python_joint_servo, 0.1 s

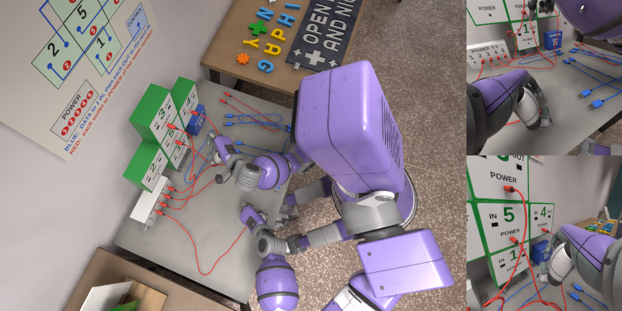R joints 21 -1 -20 134 -68 -104 87, 395 -264 185, 52 -31 -79, -12 -95 29, 12, tips 17 28 106, 18 66 108, 6 44 74, -10 40 66. L joints 90 37 -118 125 14 -30 86, 264 -51 40, -34 -33 -88, -70 72 0, 13, tips 17 -28 106, 17 -67 108, 6 -44 74, -10 -40 66. Torso joints 442. Base. Camera 384 115 1094, -7 -35 -93, -98 22 -1
right.servo_j([0.369, -0.014, -0.341, 2.347, -1.194, -1.814, 1.521])
right.gripper.move(0.012)
right.move_thumb(0.017, 0.028, 0.106)
right.move_index(0.018, 0.066, 0.108)
right.move_middle(0.006, 0.044, 0.074)
right.move_ring(-0.010, 0.040, 0.066)
left.servo_j([1.565, 0.652, -2.056, 2.173, 0.251, -0.532, 1.510])
left.gripper.move(0.013)
left.move_thumb(0.017, -0.028, 0.106)
left.move_index(0.017, -0.067, 0.108)
left.move_middle(0.006, -0.044, 0.074)
left.move_ring(-0.010, -0.040, 0.066)
torso.move(0.442)
base.move(0.000, 0.000, 0.000)

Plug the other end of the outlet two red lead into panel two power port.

right.move_index(0.017, 0.067, 0.108)
right.move_ring(-0.010, 0.040, 0.065)
left.servo_j([1.642, 0.702, -2.094, 2.158, 0.314, -0.445, 1.473])
left.move_thumb(0.017, -0.027, 0.106)
left.move_ring(-0.010, -0.040, 0.065)
